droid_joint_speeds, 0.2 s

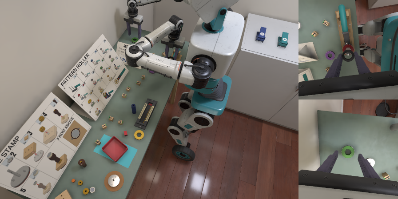R joints 95 22 -113 52 -73 77 -61, 612 -229 876, -1 0 -100, -100 4 1, 73. L joints 92 6 -85 119 -86 94 25, 260 -32 953, 0 0 -100, -100 -2 0, 43. Torso joints 354. Base. Camera 25 859 1859, 22 -51 -83, -92 -40 0

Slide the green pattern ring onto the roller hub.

[-0.06, -0.01, 0.00, -0.04, -0.01, -0.05, -0.02, 0.43, 0.00, 0.00, 0.00, 0.00, 0.00, 0.00, 0.00, 0.74, 0.000, 0.000, 0.000, 0.00]
